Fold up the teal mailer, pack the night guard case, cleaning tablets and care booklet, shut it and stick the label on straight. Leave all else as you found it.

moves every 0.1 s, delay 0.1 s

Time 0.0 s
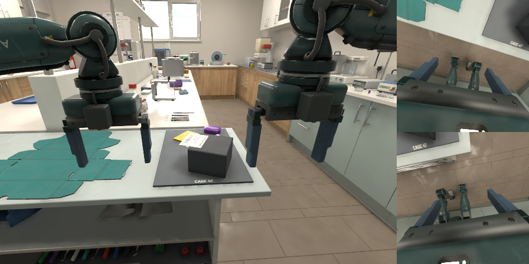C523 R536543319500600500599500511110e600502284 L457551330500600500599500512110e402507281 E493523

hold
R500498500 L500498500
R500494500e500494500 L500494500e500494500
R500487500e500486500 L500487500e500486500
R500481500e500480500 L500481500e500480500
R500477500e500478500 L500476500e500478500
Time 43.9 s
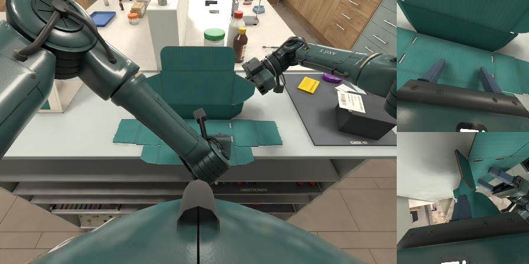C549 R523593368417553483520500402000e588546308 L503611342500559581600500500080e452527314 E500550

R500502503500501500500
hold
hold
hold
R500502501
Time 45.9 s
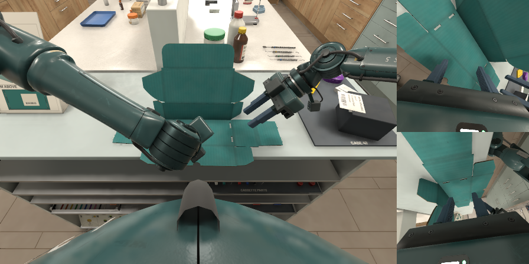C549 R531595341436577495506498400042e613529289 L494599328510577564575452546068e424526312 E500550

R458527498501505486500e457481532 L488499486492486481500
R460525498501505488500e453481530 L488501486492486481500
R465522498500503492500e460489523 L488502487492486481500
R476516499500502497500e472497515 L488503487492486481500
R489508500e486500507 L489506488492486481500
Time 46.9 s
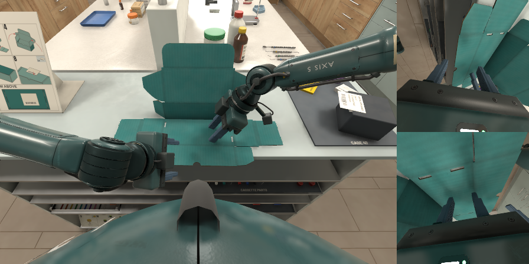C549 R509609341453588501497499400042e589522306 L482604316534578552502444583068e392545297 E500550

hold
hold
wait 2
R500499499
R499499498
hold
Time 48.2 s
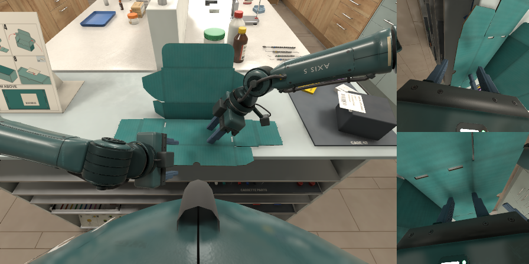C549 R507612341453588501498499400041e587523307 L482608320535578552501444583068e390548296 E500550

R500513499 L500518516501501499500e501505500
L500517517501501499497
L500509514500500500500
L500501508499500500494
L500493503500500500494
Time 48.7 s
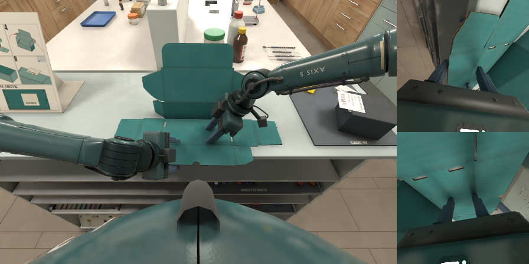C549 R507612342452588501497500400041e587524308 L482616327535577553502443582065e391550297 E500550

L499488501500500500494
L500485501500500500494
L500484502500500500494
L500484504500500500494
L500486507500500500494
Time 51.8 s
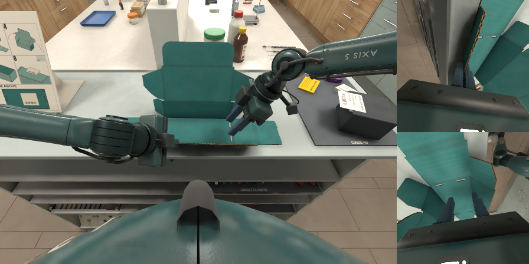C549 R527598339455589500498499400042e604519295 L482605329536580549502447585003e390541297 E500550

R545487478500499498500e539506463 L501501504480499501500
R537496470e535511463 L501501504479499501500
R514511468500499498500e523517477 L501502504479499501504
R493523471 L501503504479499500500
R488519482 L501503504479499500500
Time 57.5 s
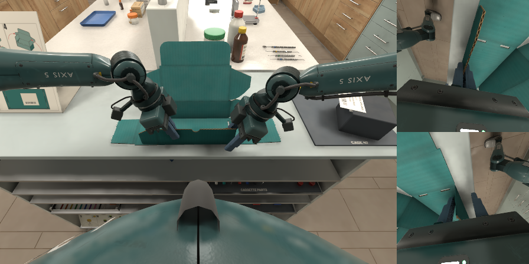C549 R519608332458591500499500400037e601526299 L482603334534594499499501600003e398534302 E500550

R497499508500500500495
R499500501500499500495
R500500499500499501495
R501500499500500501495
R501500500500500500495
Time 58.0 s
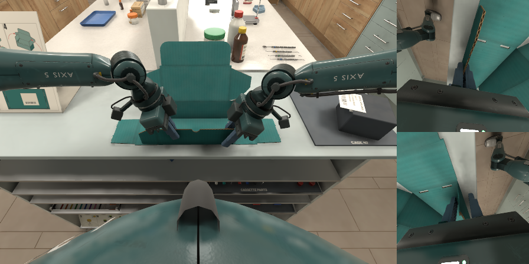C549 R518607333457590500500500400024e600527300 L482603334534594499499501600003e398534302 E500550

R500500500500500500495
R500501500500500500495
R500501500500500500495
R500501500500500500495
R500501500499500500495
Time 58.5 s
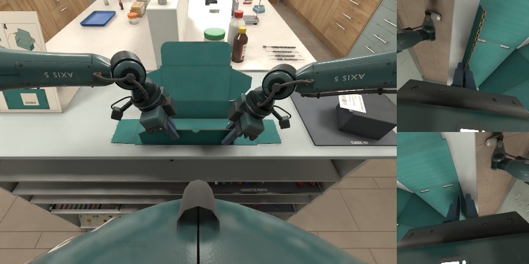C549 R518607334457590500500500400013e601527300 L482603333535594499500501600003e398534302 E500550

R500501499499500500496
R500501499500500499497
hold
R500500499499499500518
R501499500
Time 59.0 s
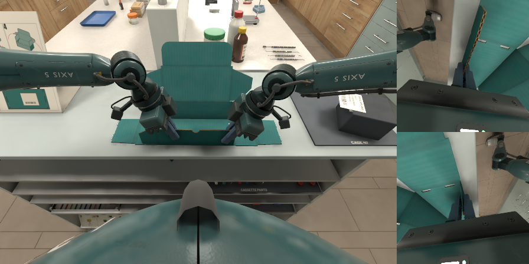C549 R518607334458591501499501400008e601527300 L482603333535594499500501600003e398534302 E500550

R502497501
R503496503
R505491504
R513475504
R523464507500500502495
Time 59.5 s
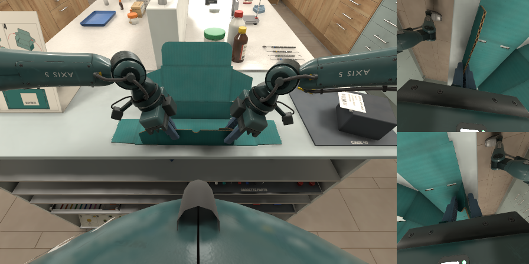C549 R520604335458591500500500400026e602526299 L482603333535594499500501600003e398534302 E500550

R534472513500500508500
R539487520500500514495e530516473
R540496526500500517495
R535500531500500517500
R526506537500500518495
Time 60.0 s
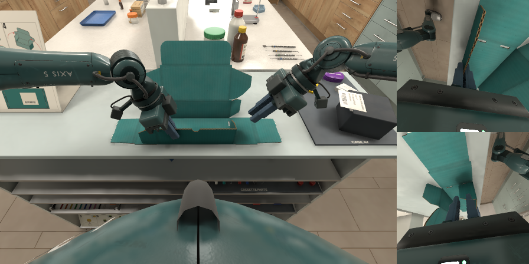C549 R540593346437578500499500400016e616533286 L482603334535594499500501600003e397534302 E500550

R516512542500500518500
R508517545500500517497
R501519545500500516500
R492522543500500514497
R482523536500500510500
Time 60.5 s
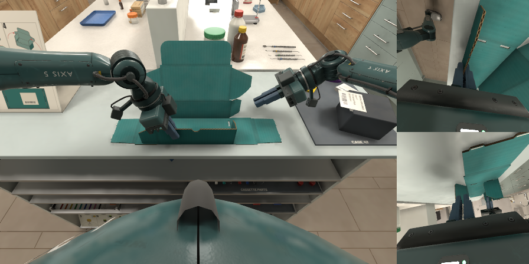C549 R544600366418557500500499400001e608546294 L482603333534594499500501600003e398534302 E500550

R468523523500501505500
R464520509501501501540
R480511495501500499540e498501501
R498503487500500499540
R506500483500500500533
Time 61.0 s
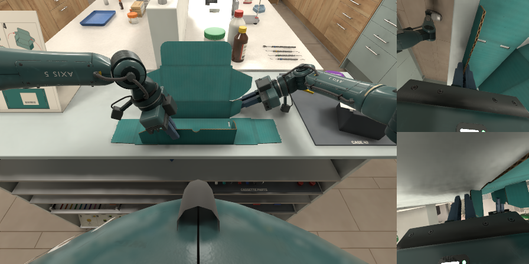C549 R533609372414552500500500400014e593557303 L482603333534594499500501600003e398534302 E500550

R504501480
R499500479500500501500
R493500480500500502500
R485500483500500505500
R479500487500500506500 L500504500
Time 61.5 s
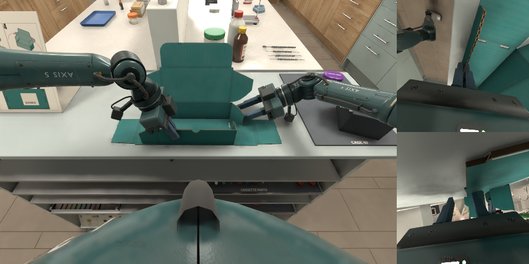C549 R531609361412548501499500400042e604556296 L482603333535594499500501600003e398534302 E500550

R477500494500500506500
R478500501500500505500
R480500508499500504500
R484500508500500503495
R490500497500500501500
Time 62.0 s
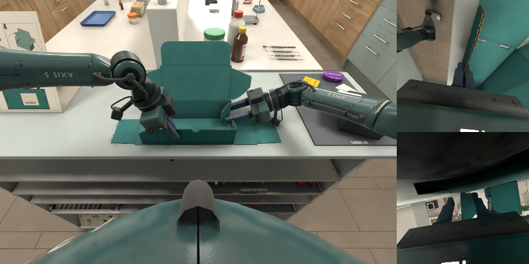C549 R520609361409541500500500400041e599560298 L482603333535594499499501600003e398534302 E500550

R496499489e508495496
R499499491500500500495
hold
R500501500500500500495
hold
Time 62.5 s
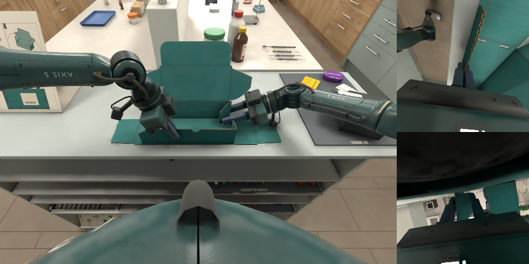C549 R519609358409541500500500400028e602559297 L482603333535594499499501600003e398534302 E500550

R500501500500500500495
hold
R500501500500500500495
hold
R499501500500500500495
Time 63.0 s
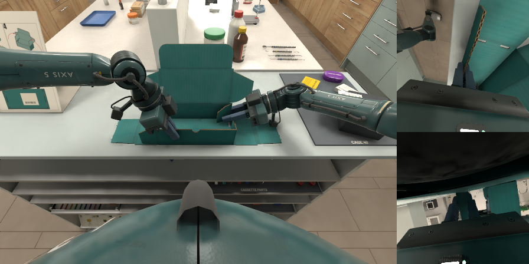C549 R519609358409540500500500400018e602559297 L482603333535594499500501600003e398534302 E500550

hold
R499501499499500500495
hold
R498501498499499500497
hold
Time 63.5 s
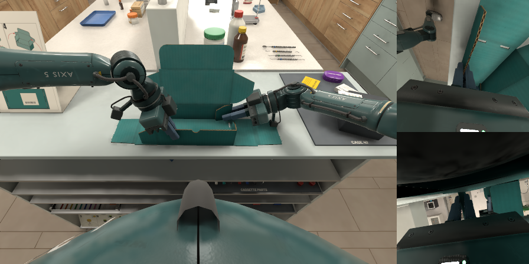C549 R519609359409541501499500400007e602559296 L482603333535594498501502600003e398534302 E500550

hold
hold
R498501498500500500497
hold
hold
R499500498499500500517
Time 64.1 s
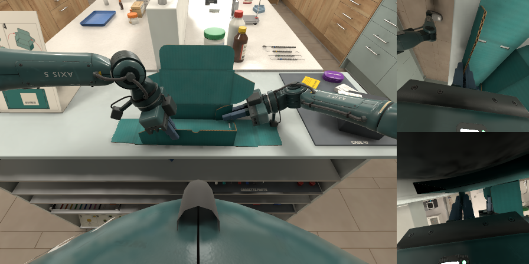C549 R519609359409541501499501400005e602559297 L482603333535594498501502600003e397534302 E500550

R501499497
R503498497
R507496499
R522491499
R537485499501499500494
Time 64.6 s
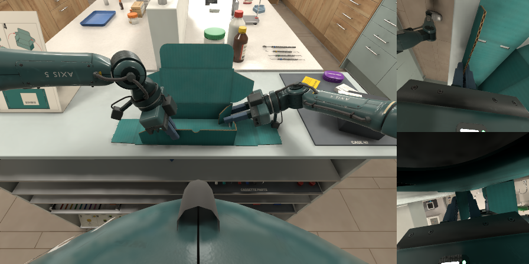C549 R521608357409541501499500400022e603558296 L482603333535594499500501600003e398534302 E500550

R539486499508494496500
R531490499515488492494
R525493500519485491494
R525494499519485491496
R525494498519486490497
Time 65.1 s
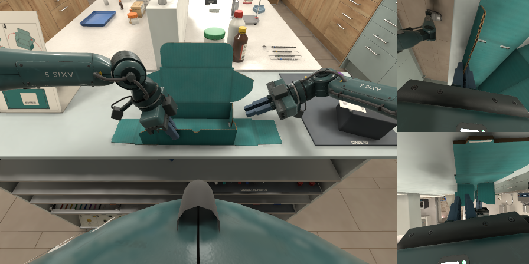C549 R538602356413549496514518403010e610553291 L482603333535594499500501600003e398534302 E500550

R525494497519486490497e508486495
R525494497519485491500e508485494
R524495496519485491500
R524497495519486490500
R524498494519486490500
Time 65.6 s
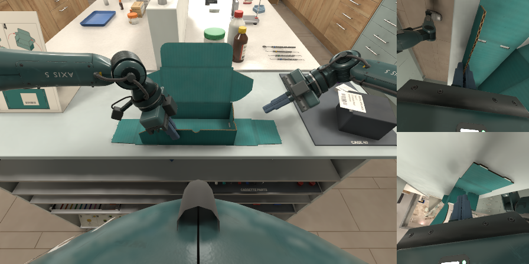C549 R551598355424565494544544422000e614546288 L482603333535594499500501600003e398534302 E500550

R524499494519486491500 L499502500499500498500
R523501493519485491500 L498501500499500495500
R522504492519485490500 L498499500500500493500
R520507491519486490500 L498498500500500493500
R517512491519486491500 L498498499499500493500
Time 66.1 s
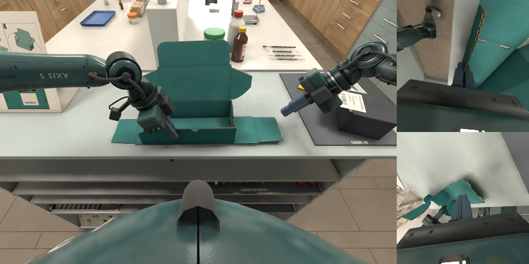C549 R565599350439579503572556460000e622543278 L481603333540592499500501600003e394535300 E500550

R512517491519486491500 L498497499499501493500
R505521493519486491500
R499521495518487491500 L500500500500500497500
R498514498511491494500
R499505499
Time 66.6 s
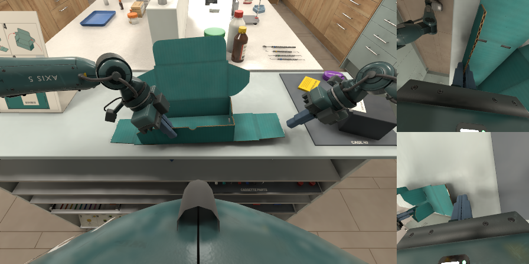C549 R568608346451585517586550498000e625544271 L481601333546589499501501600003e392537298 E500550

L501501500499500498500
hold
hold
hold
hold
hold
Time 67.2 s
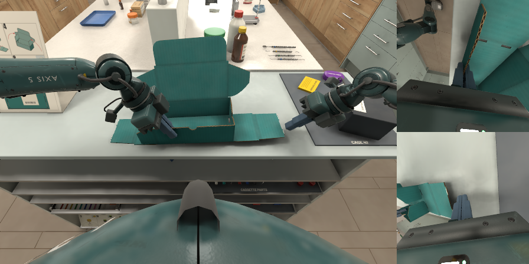C549 R568608346451586517587550500000e625544271 L481602333546589498501502600003e392537298 E500550

R500501499
hold
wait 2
R485501500
R471502500500500501500e494497513
R471501500500500503500e495499510 L501503500500500503500
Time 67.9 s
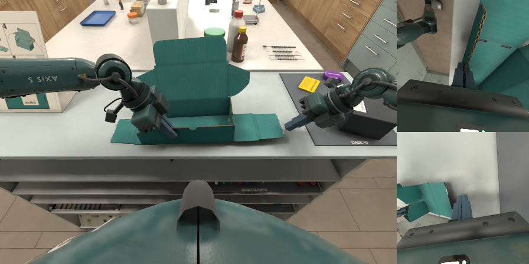C549 R566609346451585517587550499000e625544271 L481602333546589498501501600003e392537298 E500550

R481497501500500505500 L502506500500499507500
R483486499 L506505500500499508500
R481475499500500500500 L505506501500499508500
R480473500500500498500
R482480500500500498500
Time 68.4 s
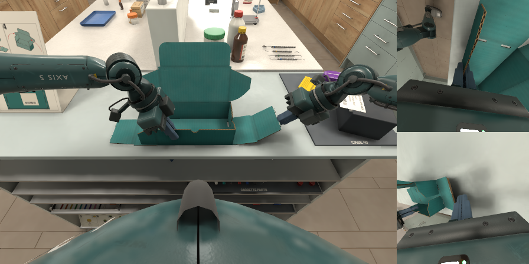C549 R554602346448584518585553499000e623542276 L482603333536593499499501600003e397535302 E500550

R484484500500500498500
R482483500500500498510
R476482500502500499500
R470483501504501500522
R467487503505502501500e491493513
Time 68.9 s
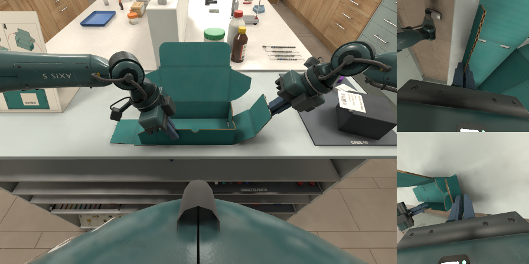C549 R546593346451585518587550499010e621539280 L481603334535593499499501600003e397534302 E500550

R469489504506503500521e490492514
R470496504507503497500e487492517
R470503504507504493519
R473510504507504493500
R479515505508504494506
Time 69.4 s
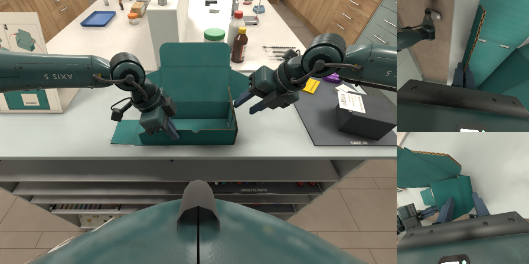C549 R528590348459585532590543500052e612535291 L482604334535594500499501600003e397535302 E500550

R486517505508504494500
R492515504508503492496
R495513505509503487500
R498513505509503483500
R496514506508502483500 L500504499499501501500
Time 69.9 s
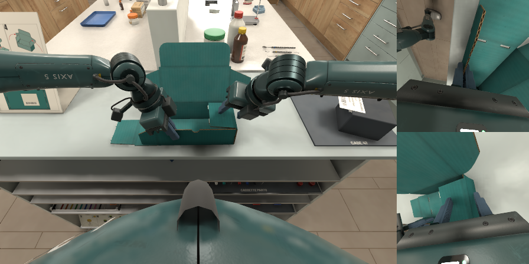C549 R522597350473585545595530500050e605536298 L482604334535594500499501600003e397535302 E500550

R496516506507501484494e471499519
R499520507506501485500e472500517
R502520508505501487494e477504513
R502514506503500493496
L501504499
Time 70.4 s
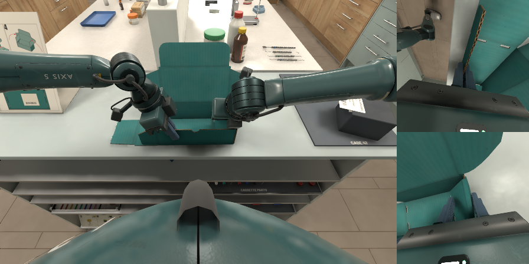C549 R521605353499582557600502499039e591536307 L482604334535594500499501600003e397535302 E500550

R501502501
hold
hold
hold
R502502504500499500486
R503503507501498499460
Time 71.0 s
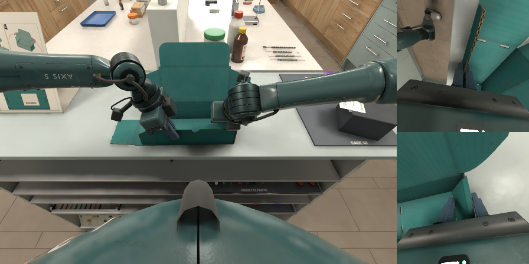C549 R521606354500582558600500500040e591537307 L482604334535594500499501600003e397534302 E500550

R503503506501498500500
R502502503 L501504499
R502502502
R500502501
hold
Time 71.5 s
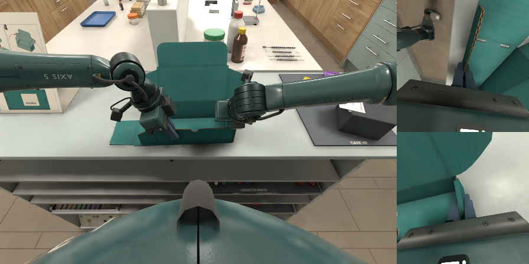C549 R524606356499581559600500502009e593537306 L481604334534594500498501600003e397534302 E500550

hold
hold
R499510500500500500508
R499517500
R499524500500500501508
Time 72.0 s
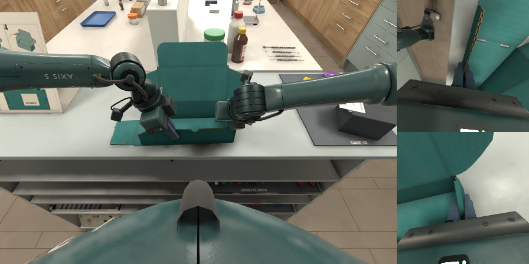C549 R524607356499581559600499502010e593537306 L481604334534594500498500600003e397534302 E500550

R499527500
R499521501
R499520501500500501508
hold
hold
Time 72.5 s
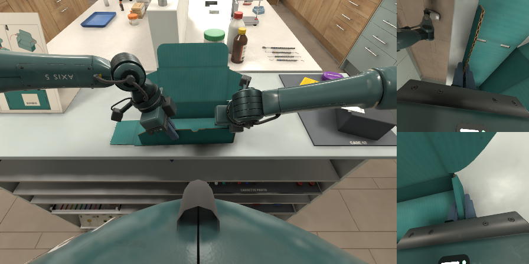C549 R524610356500582558600499502010e592540307 L481604334534594501498500600003e397535303 E500550

hold
R499517501501499501504 L502504499498502500535
R499511501 L502503499
R500504500 L502502499
R500503499
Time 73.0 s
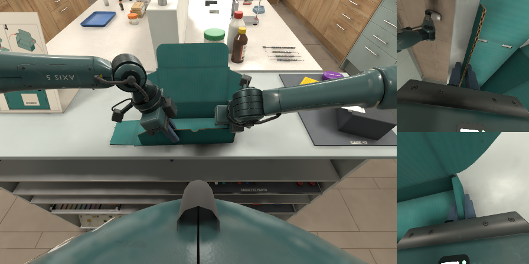C549 R524610355499582557600500502009e593539306 L482605333534594499499502600022e398535302 E500550

L497497500500501500521
R502503498502501500500 L481497499501501499500
R505503496501503500500 L463498499501500498500
R504503496 L453500499500500497500
L452500499500500497500
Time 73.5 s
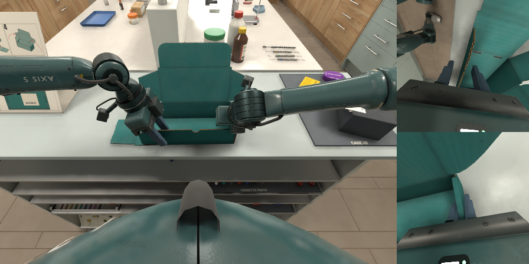C549 R526610354500581558600500500009e593539305 L471604333536593499499501600043e391535297 E500550

R501503499 L453500497500500497500
L457500493500500497500
L474504479500501497500
L493508467500501498500
L502507475500500499500
